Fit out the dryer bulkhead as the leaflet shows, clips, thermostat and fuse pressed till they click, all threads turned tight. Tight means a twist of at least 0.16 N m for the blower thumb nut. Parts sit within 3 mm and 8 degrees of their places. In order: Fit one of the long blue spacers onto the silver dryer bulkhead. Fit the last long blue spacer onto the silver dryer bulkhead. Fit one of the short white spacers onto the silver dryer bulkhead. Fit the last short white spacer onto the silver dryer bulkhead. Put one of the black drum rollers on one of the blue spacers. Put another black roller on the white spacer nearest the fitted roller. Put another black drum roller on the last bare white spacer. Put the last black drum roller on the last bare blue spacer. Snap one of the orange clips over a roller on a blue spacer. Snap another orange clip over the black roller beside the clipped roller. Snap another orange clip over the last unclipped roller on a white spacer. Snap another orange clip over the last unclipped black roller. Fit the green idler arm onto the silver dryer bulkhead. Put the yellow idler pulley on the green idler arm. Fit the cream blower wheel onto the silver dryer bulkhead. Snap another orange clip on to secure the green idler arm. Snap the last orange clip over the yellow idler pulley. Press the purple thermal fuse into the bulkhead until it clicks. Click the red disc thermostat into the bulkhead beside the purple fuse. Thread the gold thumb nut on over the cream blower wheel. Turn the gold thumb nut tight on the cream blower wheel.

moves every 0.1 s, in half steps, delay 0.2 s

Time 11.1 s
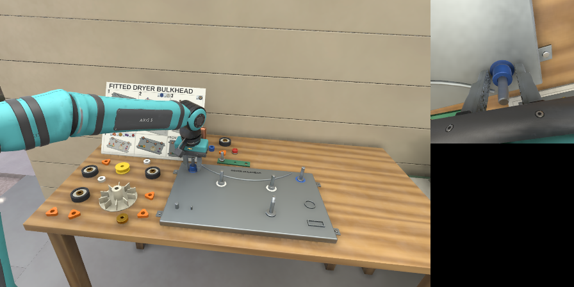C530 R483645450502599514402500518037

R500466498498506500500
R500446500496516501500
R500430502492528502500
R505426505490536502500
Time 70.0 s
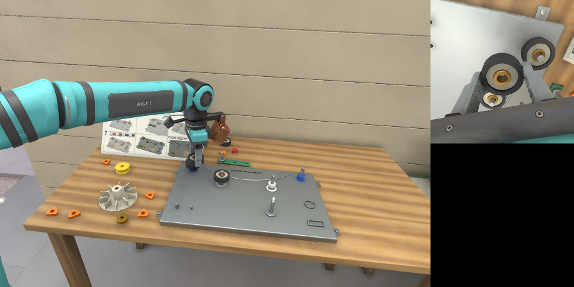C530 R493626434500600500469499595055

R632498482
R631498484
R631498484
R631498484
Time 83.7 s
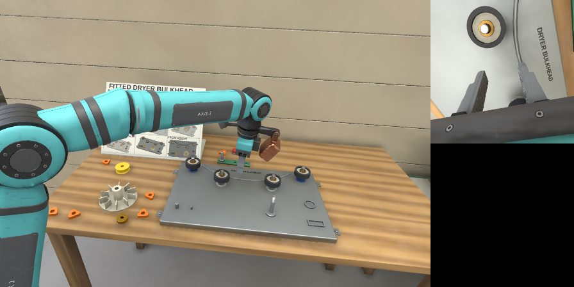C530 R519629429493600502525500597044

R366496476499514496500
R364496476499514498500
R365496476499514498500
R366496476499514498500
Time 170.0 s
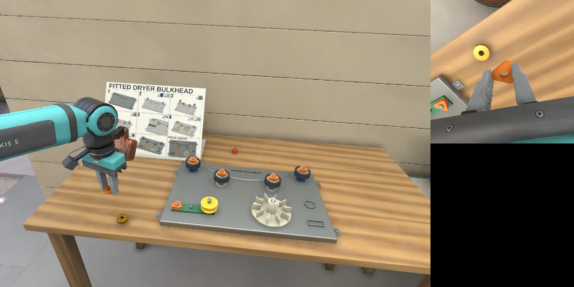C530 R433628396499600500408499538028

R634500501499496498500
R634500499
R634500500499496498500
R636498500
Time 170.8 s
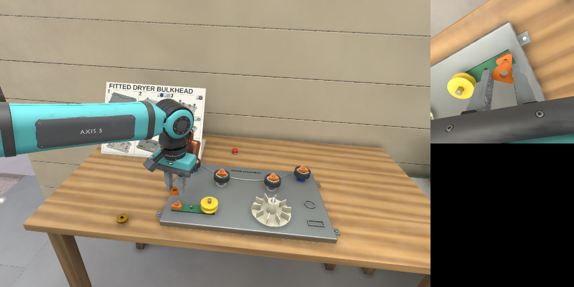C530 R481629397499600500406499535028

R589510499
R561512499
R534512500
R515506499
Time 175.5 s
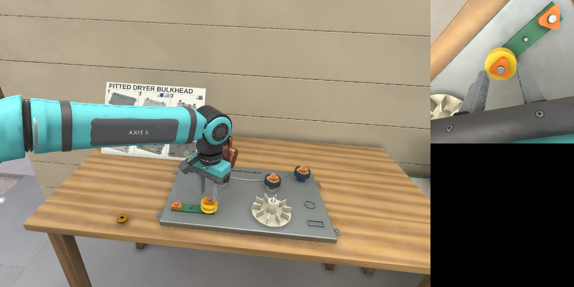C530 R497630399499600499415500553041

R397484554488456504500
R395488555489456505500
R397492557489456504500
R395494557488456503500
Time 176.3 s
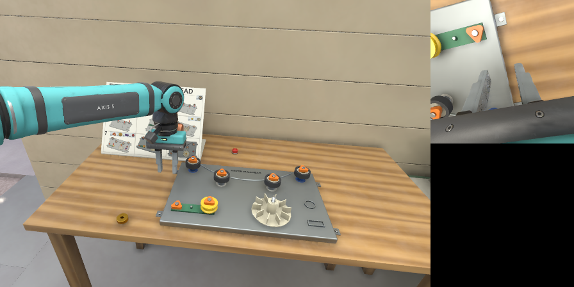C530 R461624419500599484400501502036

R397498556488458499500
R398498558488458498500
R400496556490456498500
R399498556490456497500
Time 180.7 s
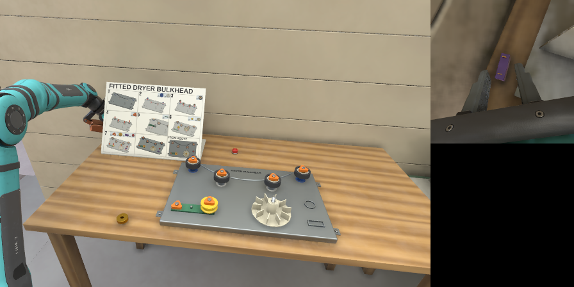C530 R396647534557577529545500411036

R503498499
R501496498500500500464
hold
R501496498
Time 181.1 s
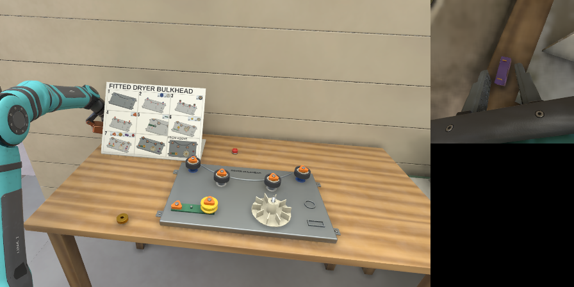C530 R397648534557577529545500411034

hold
R499496497
R494486495
R483474489
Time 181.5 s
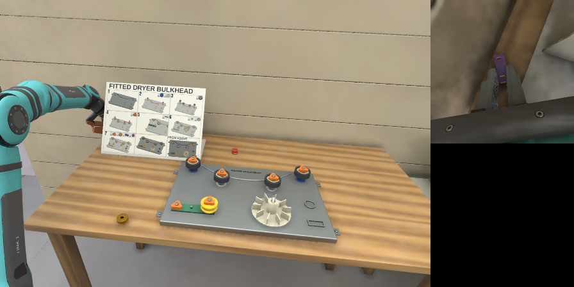C530 R397648534557577529545500411013

R464460477
R444454465
R426462442500504500500
R419474421500508500500
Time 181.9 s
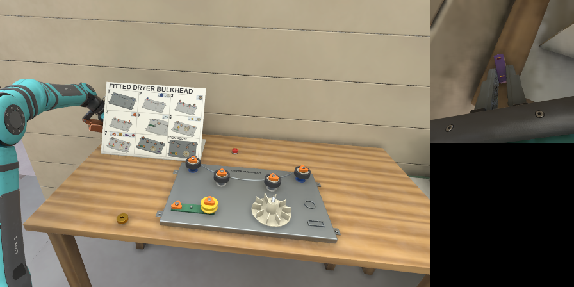C530 R390642530557577529545500411013

R426488402500514500500
R438494390500518500500
R454498380499522502500
R465500374499522502500
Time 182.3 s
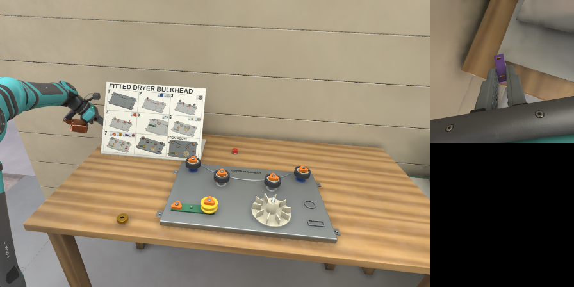C530 R379641516560576525539500408013

R478498369499522502500
R485498368500522500500
R496496367500522500500
R506494369500524500500
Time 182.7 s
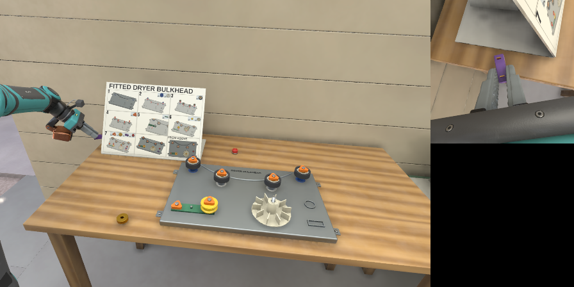C530 R373641494562576518527500404013

R519492371498524501500
R535492374498524502500
R552496389498522502500
R561504405500518500500
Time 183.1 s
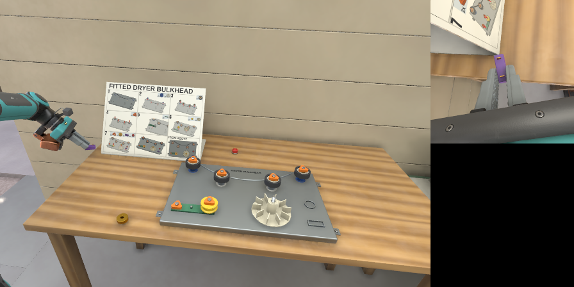C530 R377640469564577508512500401013

R555520435500514500500
R539534459
R521536481
R508528490
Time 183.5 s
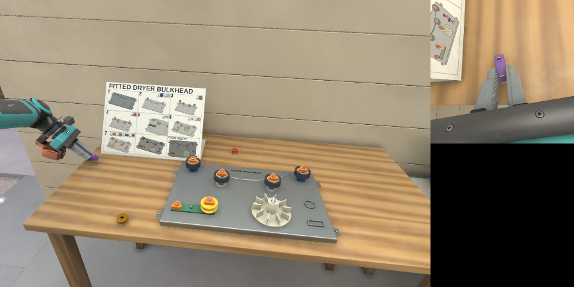C530 R385644458564577503505500400013

R502516496
R500508498
hold
hold
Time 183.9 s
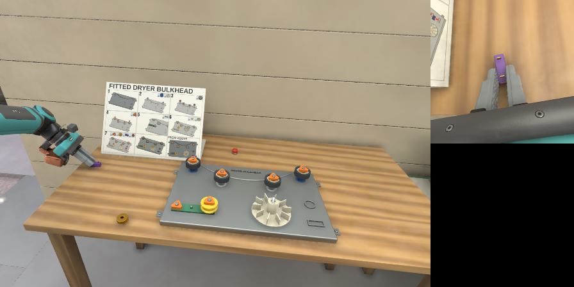C530 R386648457564577503504500400013

R500498498500500500515
hold
hold
hold
R502494498500500502500
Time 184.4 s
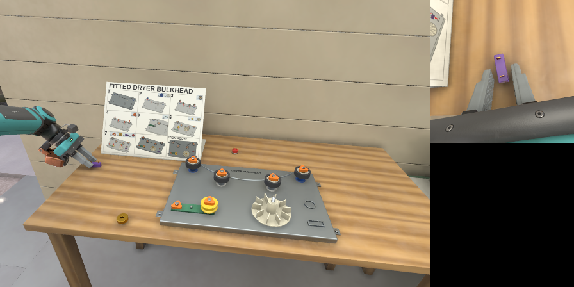C530 R386648457564576503504500400028

R500482498500500506500
R498470498499500514500
R496466496501500526500
R496470496498500536500
R496474498498500542500
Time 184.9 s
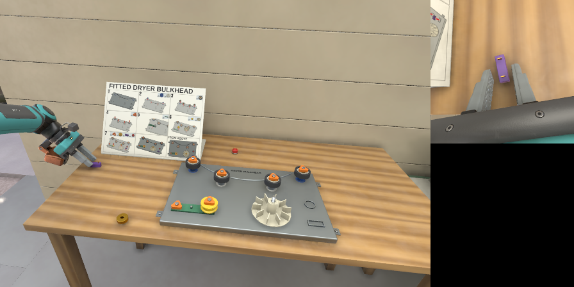C530 R386646457561580502505500400028

R494476500498498546500
R498480500498498546500
R504482498500500546500
R510488499500500546500
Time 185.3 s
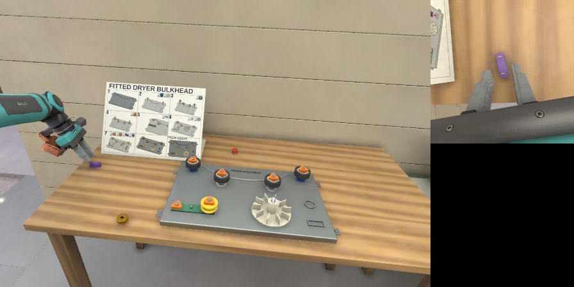C530 R385642457538592501505499400028

R512494499498500546500
R514498499498500540500
R514502499498500530500
R510502497499500518500
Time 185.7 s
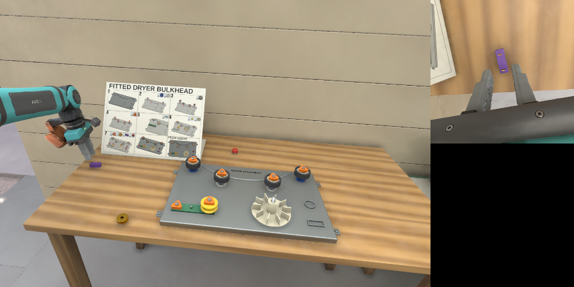C530 R386640457511599500505500400028

R506500496
R502498498
hold
hold
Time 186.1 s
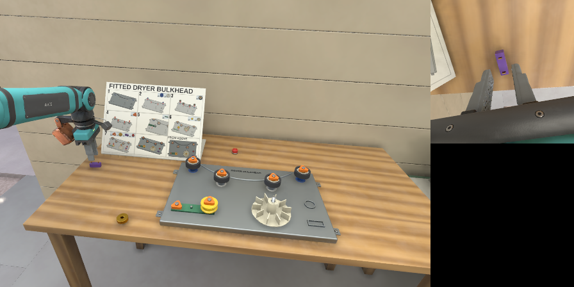C530 R388641457500600500505500400028

hold
hold
R502496496
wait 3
R500514496500498500500
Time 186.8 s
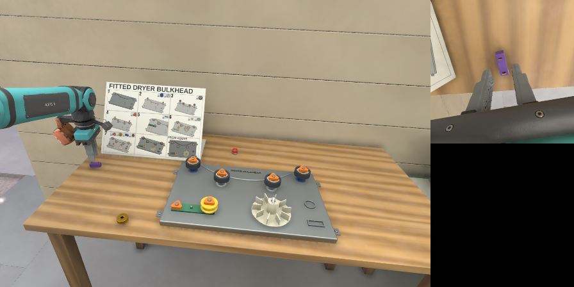C530 R388641457500600500505500400028

R500530496
R500542498
R500538500
R500526498
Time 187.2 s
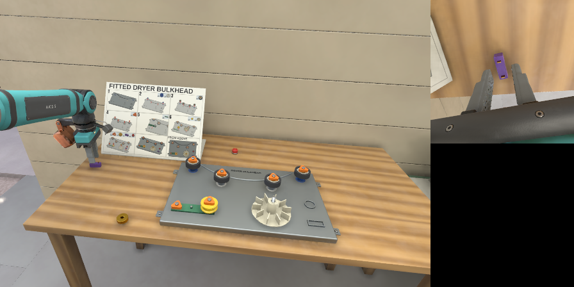C530 R388647457500600500506500400028

R500514498
hold
hold
hold
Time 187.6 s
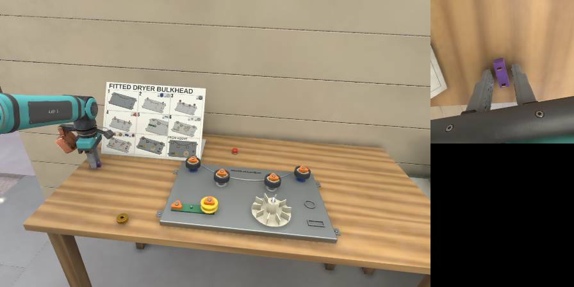C530 R388650457500600500506500400028

R500496498502500500472
hold
hold
hold
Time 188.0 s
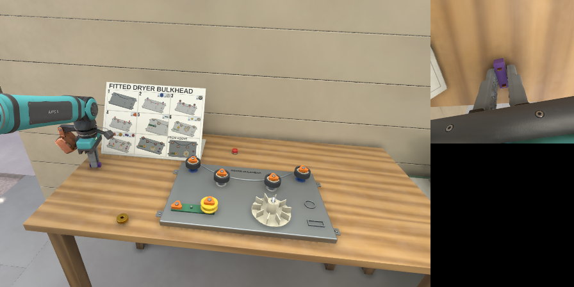C530 R388650457500600500506500400013

R500498498
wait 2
R500476498
R502450496
R512416493
R529396488500502500500
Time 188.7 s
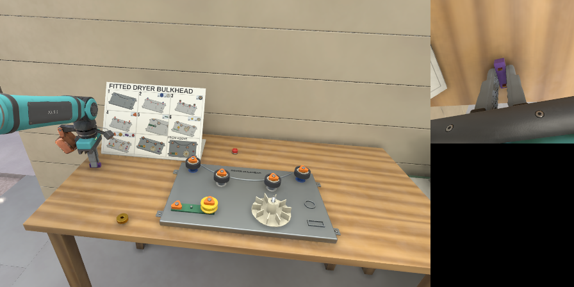C530 R388647457500600500506500400013

R556396477
R582412469498504500500
R604440464
R616464460500504500500
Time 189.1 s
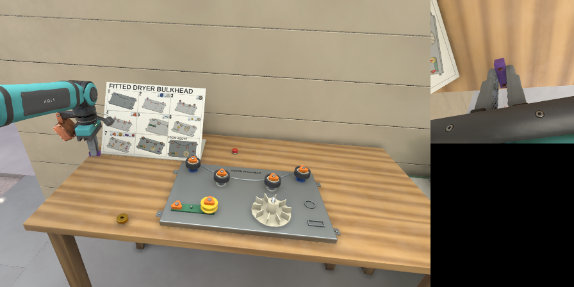C530 R394631455500600500505500400013

R622484458
R626494457
R628498457500502498500
R628498459498504498500
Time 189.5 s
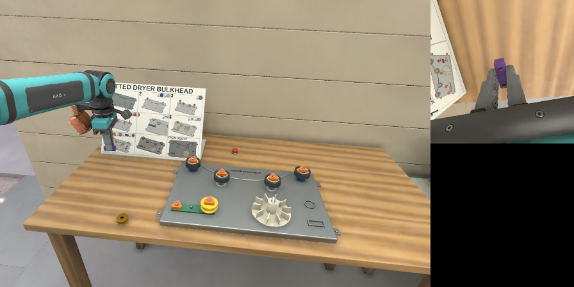C530 R414625448499600500504500400013

R627498458
R627500459
R629500461500502498500
R629500460500504498500
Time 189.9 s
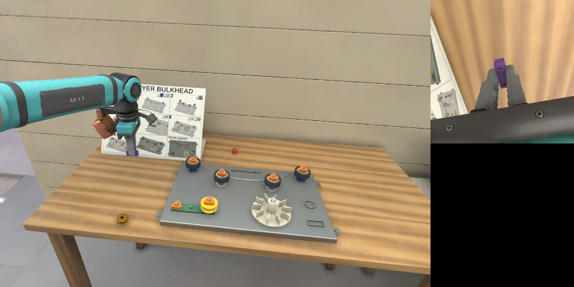C530 R437625441499600500502500400013

R629498460
R626498459500504498500
R626498460
R626498460
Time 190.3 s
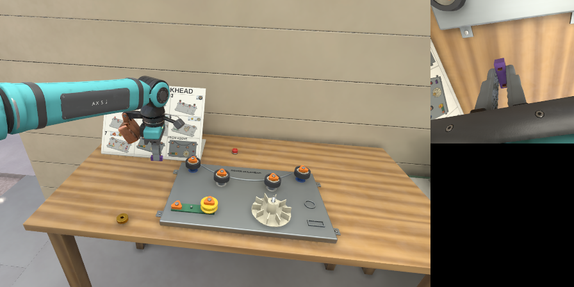C530 R459625434499600500500500400013

R628500459498502498500
R628500459498504498500
R626500459
R625498458500504498500
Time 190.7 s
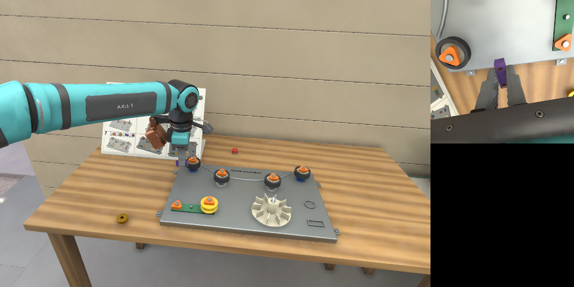C530 R482625427499600500499500400013

R625498457
R625498455500504498500
R625500454
R624500454
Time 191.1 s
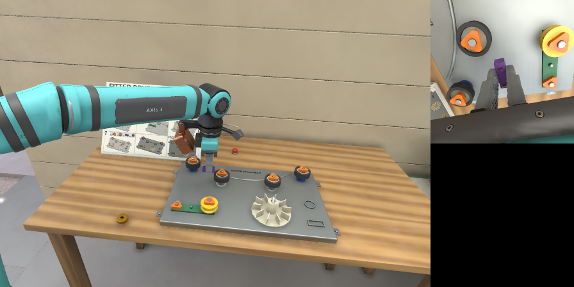C530 R504625420499600501497501400013

R622498453498502498500
R622498453498504498500
R620498451
R619498448500504498500
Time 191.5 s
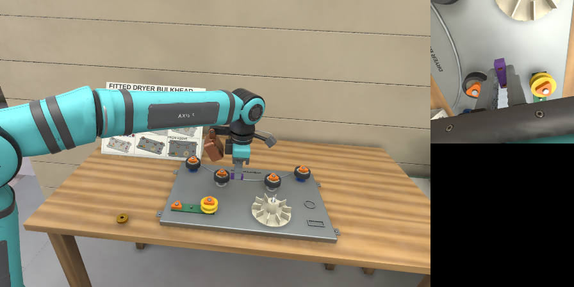C530 R526626412499600500495500400013

R617498445
R617498445
R617502444500502498500
R614508442
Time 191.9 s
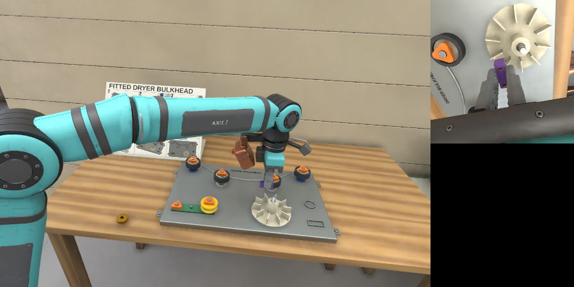C530 R548626403499600500493500400013

R610522440500504498500
R602534442
R583550453
R559558465498502500500
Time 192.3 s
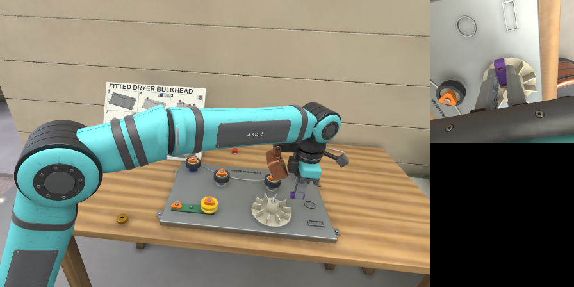C530 R569629393500600500492500400013

R532554479
R513542491
R502524498
hold
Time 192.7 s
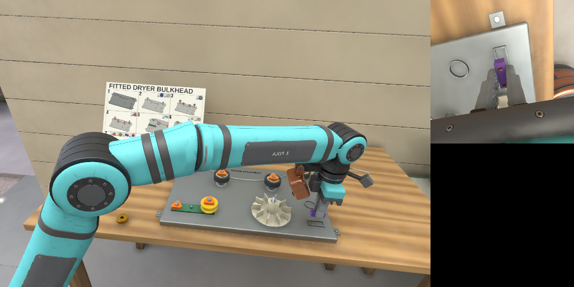C530 R579639387499600500491500400013

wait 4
R496494500
hold
hold
R496502500
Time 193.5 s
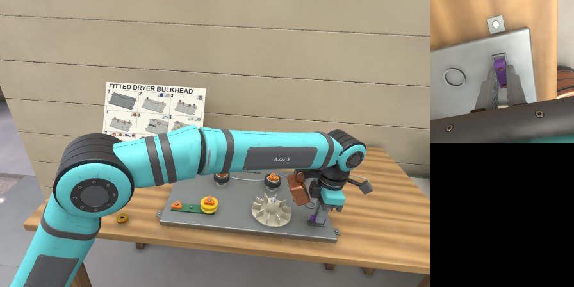C530 R579641387499600500491500400013

R496508500502502498500
R496510502
R498506502
R496502502500500500500
